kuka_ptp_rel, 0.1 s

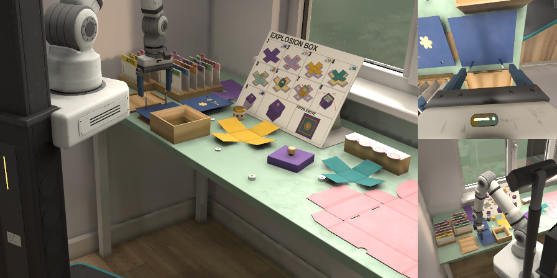R joints -3 43 122 1 15 -63, 491 26 54, 0 0 -100, -91 42 1, 99. Torso joints 575. Base. Camera -1118 -1030 713, 81 43 -40, 47 -88 3

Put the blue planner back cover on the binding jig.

PTP_REL {A1 0.06, A2 1.52, A3 -0.41, A4 0.12, A5 -1.13, A6 -0.18}
